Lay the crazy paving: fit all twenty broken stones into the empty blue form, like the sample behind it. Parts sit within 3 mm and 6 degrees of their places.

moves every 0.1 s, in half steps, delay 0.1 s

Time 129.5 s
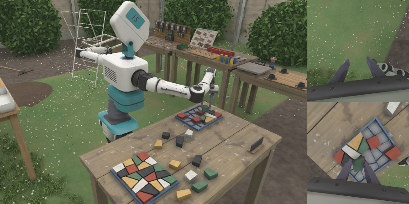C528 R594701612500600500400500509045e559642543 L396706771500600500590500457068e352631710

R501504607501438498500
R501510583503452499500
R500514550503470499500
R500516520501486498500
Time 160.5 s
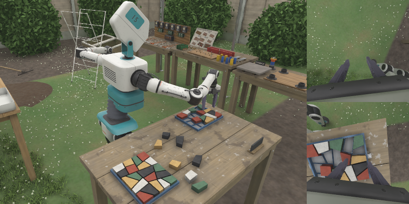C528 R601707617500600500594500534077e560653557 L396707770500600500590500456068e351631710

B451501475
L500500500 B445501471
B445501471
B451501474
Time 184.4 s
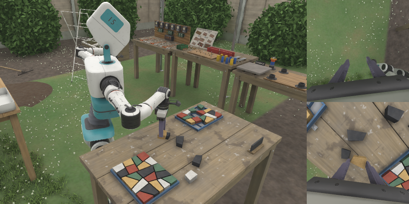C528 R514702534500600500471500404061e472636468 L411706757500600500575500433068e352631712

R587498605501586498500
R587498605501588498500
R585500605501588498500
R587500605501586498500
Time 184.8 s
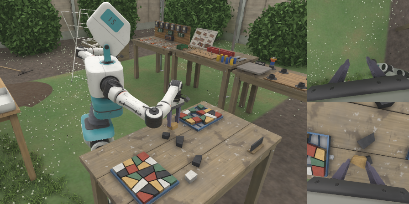C528 R530701553499600499424499435061e498648488 L411706757500600500575500433068e352631712

R587502605502586496500
R587502605500588496500
R588500604500588496500
R587500601502584496500
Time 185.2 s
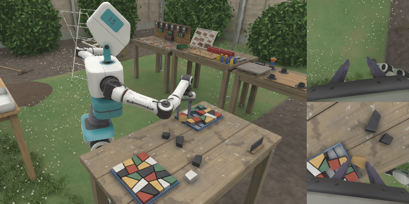C528 R551701579499600499400499503061e513651513 L411706757500600500575500433068e352631712

R581502594502578496500
R573506584500570496500
R560510567500556496500
R544514545502540496500
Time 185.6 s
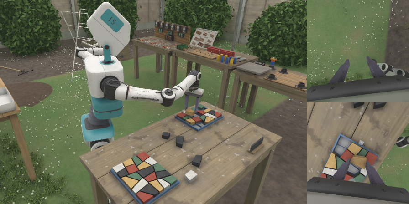C528 R567702599499600499417499555061e518647541 L411707757500600500575500433068e351631712

R524518521502520496500
R509518504
hold
hold
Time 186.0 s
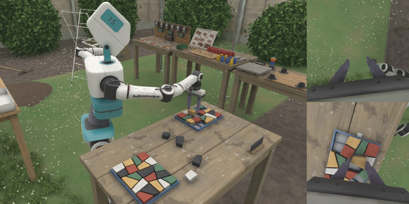C528 R571705603500600500425500566061e517646551 L411706757500600500575500433068e351631712

hold
R504506500
R506514501
R504526502
R502532501
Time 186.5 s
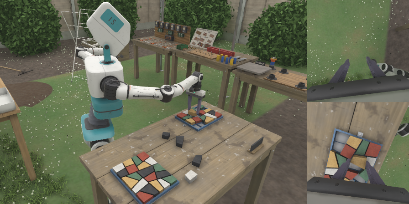C528 R572707603500600500425500566061e517646552 L411707757500600500575500433068e351631712

R500526500
R498514499
R500504500
hold
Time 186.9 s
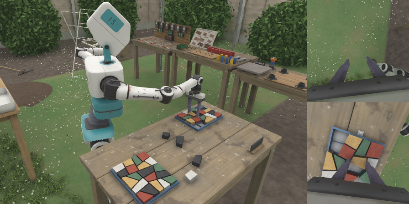C528 R572712603500600500424500565061e516649552 L411707757500600500575500433068e352631712

hold
R500500500500500500510
hold
hold
hold
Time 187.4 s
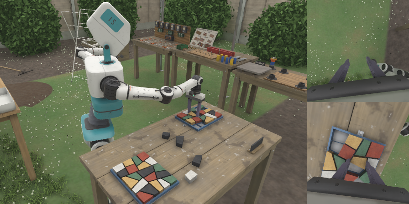C528 R572712603500600500424500566061e516649552 L411707757500600500575500433068e352631712

hold
R500500500
hold
R498488490
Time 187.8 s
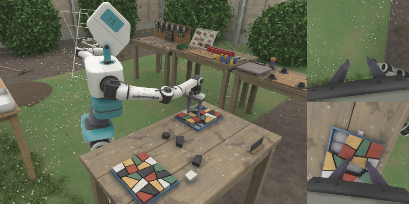C528 R572712603500600500424500566071e516649552 L411707757500600500575500433068e352631712

R497472477500502500500
R491468446
R484478412500502500500
R478490386499504502500
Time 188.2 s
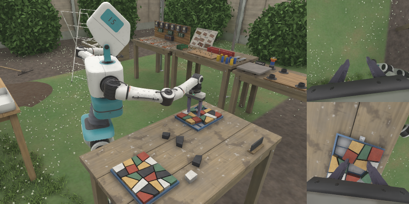C528 R570707595501600500425501566071e517648545 L411707757500600500575500433068e352631712

R475498376
R474500373501502503500
R472502373499504502500
R474500373499504502500
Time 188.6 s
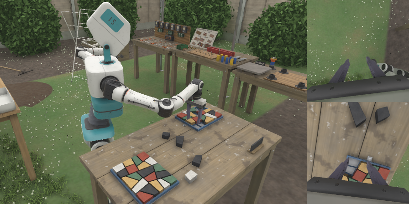C528 R565706568501600500427500568071e514651518 L411707757500600500575500433068e352631712

R474500373499504502500
R475500371
R476502374499502502500
R476500374500504500500
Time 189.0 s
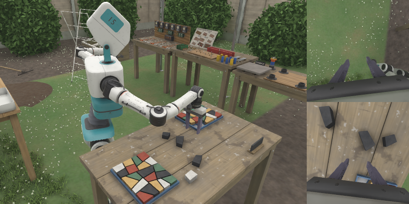C528 R560706540501600500428500570071e504650495 L411707757500600500575500433068e352631712

R476500374500504500500
R476500374499504502500
R476500374
R476500374500502500500
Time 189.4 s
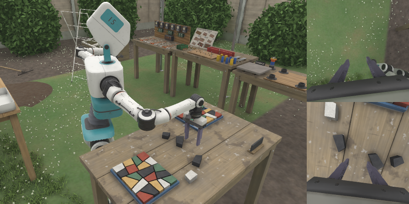C528 R555706513500600500430500572071e490646479 L411706757500600500575500433068e351631712

R474500373500504500500
R474500373
R476500374499504502500
R477502377
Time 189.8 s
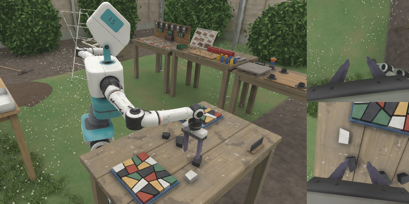C528 R549706485500600501432500573071e477639470 L411707757500600500575500433068e351631712

R477504381498504499500
R480508400
R484512426
R492516457
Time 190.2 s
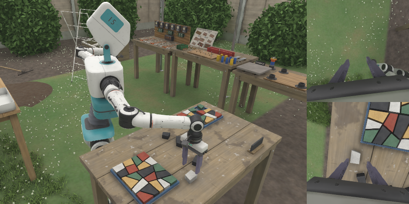C528 R544708462500600500434500575071e470635467 L411706757500600500575500433068e351631712

R498518484
R500514500
R501506503500502500500
hold
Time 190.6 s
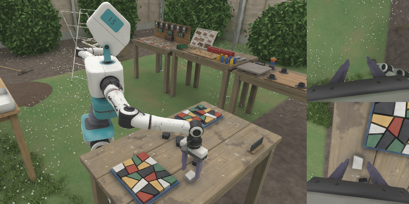C528 R544711458500600500433500575071e469635466 L411707757500600500575500433068e351631712

R500500500500500500500
hold
R500500500500500500489
R502508501
R501518503
R501524503
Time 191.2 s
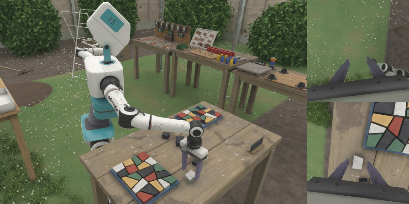C528 R544711458500600500434500575071e470635467 L411707757500600500575500433068e352631712

R502520501
R500512500
R500504500
hold
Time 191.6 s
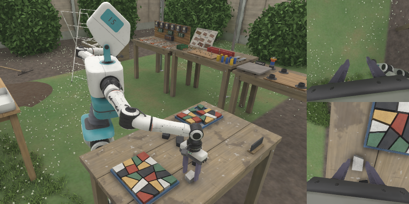C528 R544716459500600500434500575060e470636467 L411707757500600500575500433068e352631712

hold
R500500500500500500460
R500500500500500500460
R500500500500500500460
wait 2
R500500500500500500460
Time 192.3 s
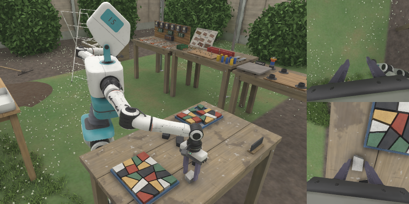C528 R544716459500600500434500575043e471636467 L411707757500600500575500433068e352631712

R500500500500500500490
R500482500500500500490
R499458502500502500490
R505440524500510500500
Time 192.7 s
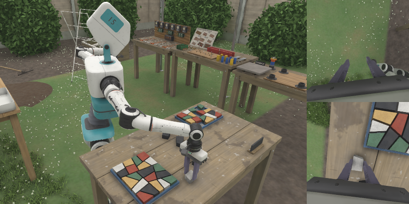C528 R544714459500600500434500575041e470636467 L411706757500600500575500433068e351631712

R513432556500522500500
R524448591500536500500
R529474615500546500500
R531494629500552500500
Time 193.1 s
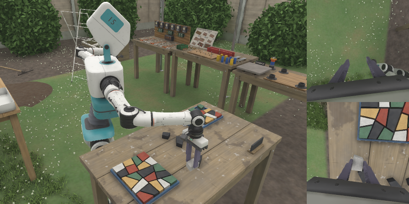C528 R547702470500600500447500585041e472636467 L411706757500600500575500433068e352631712

R534498633502554501500
R534498633502554501500e561532540
R532500632500554500500e563524545
R532500632500554500500e566526555
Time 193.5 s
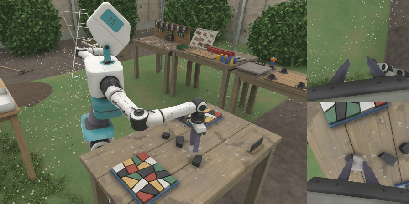C528 R554701498500600500483500599041e484642474 L411706757500600500575500433068e352631712

R532498632501552498500e570528565
R532500632503552499500e568524573
R532500632503554499500e565522581
R532500632500554500500e561518590
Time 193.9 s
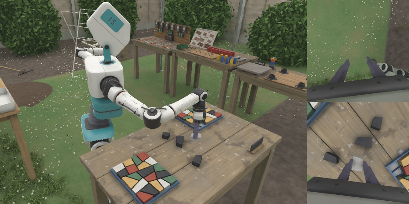C528 R561701527500600500522500597041e498648488 L411707757500600500575500433068e352631712

R533500630500554500500e558508597
R531500629501552498500
R531500625501552498500
R526504605501544498500
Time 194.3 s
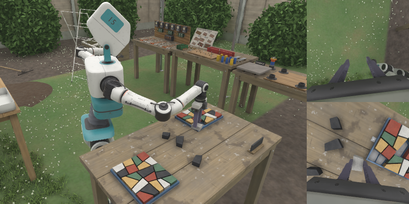C528 R568701555499600500559500581041e511650509 L411706757500600500575500433068e351631712

R520510580501532498500
R511516546501518498500
R504516515
R500512500
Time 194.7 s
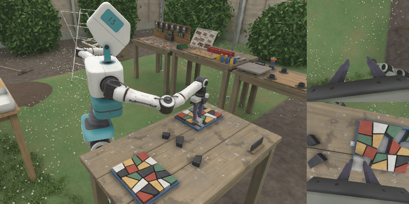C528 R572703573500600500577500564041e516650525 L411707757500600500575500433068e351631712

R499504497500500500500
R500500500
hold
hold
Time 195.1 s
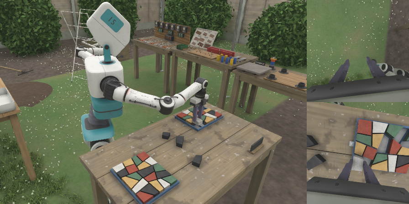C528 R573705573500600500577500563041e516651525 L411707757500600500575500433068e351631712

R501504498
R502510496500502500500
R502526496
R501540498
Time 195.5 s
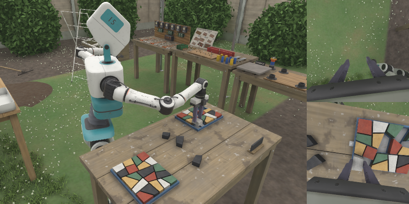C528 R573706573500600500577500563041e516652525 L411707757500600500575500433068e351631712

R498538499
R499524502
R500510500
R500502500
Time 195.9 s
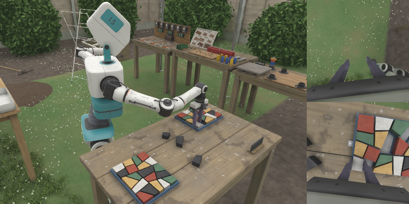C528 R573714573500600500578500563041e515655525 L411706757500600500575500433068e351631712

hold
hold
R500500500500500500518
hold
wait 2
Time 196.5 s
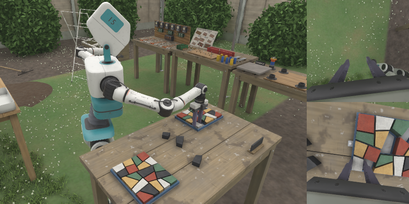C528 R573714573500600500578500563044e515655525 L411707757500600500575500433068e351631712

hold
hold
R498494499
R493476497500498500500
R477462488500492500500
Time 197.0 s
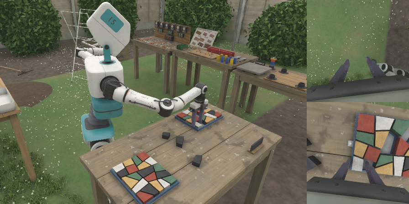C528 R573714573500600500578500563059e515655525 L411707757500600500575500433068e351631712

R442466473500484500500
R410478457500476500500
R392490447499470502500
R385498444501468503500
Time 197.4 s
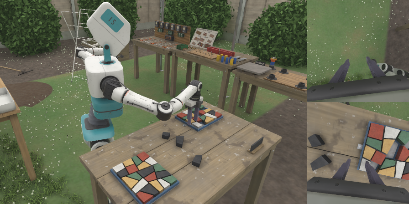C528 R564707569501600500572499569059e511655512 L411707757500600500575500433068e352631712

R382500445501468503500
R382502445498468504500
R386502446498468504500
R396506453500472504500
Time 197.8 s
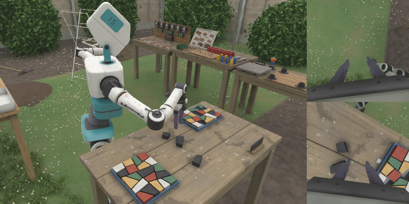C528 R537706555502600500552499586059e499654491 L411706757500600500575500433068e352631712

R418512462501478503500
R444516473501484503500
R472518488
R493518497
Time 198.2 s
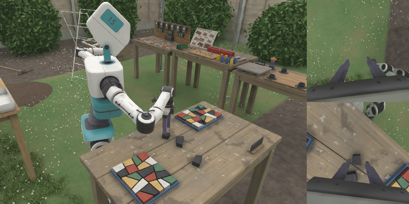C528 R519708547501600500536499593059e488649478 L411706757500600500575500433068e352631712

R500510500499500502500
hold
R500500500
hold
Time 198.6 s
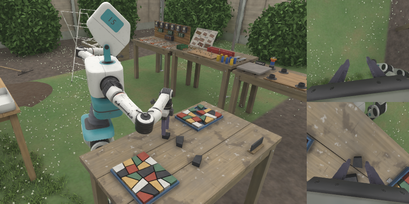C528 R518711546500600500535500594059e487650478 L411707757500600500575500433068e352631712

R500504500
R503514499
R503522499
R501522498
R500516500
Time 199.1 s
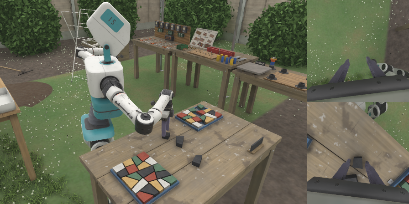C528 R518713546500600500535500594059e487650478 L411707757500600500575500433068e351631712

R500508500
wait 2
R500500500500500500460
R500500500500500500460
R500500500500500500460
hold
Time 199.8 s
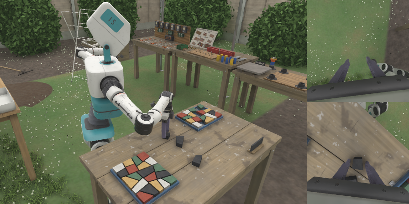C528 R518716546500600500535500594059e487651478 L411707757500600500575500433068e351631712

hold
R500500500500500500490
R500492500500500500490
R502472501500500500490
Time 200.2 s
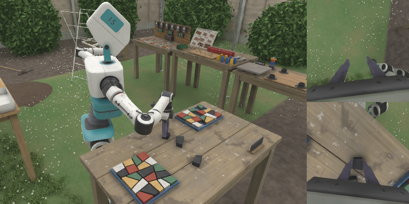C528 R518716546500600500535500594040e487651478 L411707757500600500575500433068e351631712

R509450504500492500500
R531436514500468500500
R554440526500442500500
R573462534500424500500
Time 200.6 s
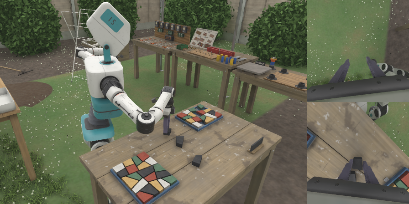C528 R521706547500600500525500597040e490650480 L411706757500600500575500433068e351631712

R582482538500414500500
R584494538501410498500
R585500539502410496500
R586500537499410497500
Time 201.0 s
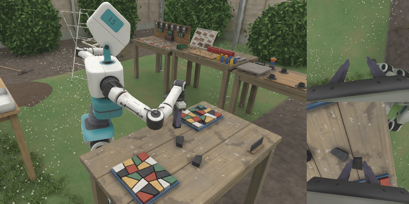C528 R538701555499600500465499594040e501653493 L411706757500600500575500433068e351631712

R586500537499408497500
R585500539501408498500
R585502539501410498500
R586500537502410496500
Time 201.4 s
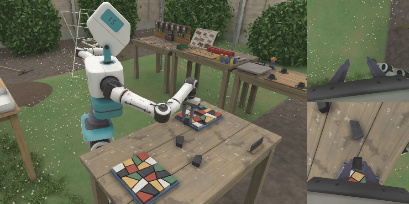C528 R556701564499600500414499550040e510651508 L411707757500600500575500433068e351631712

R586500537502410496500
R584502537502412496500
R579506534499418497500
R565510526499434497500
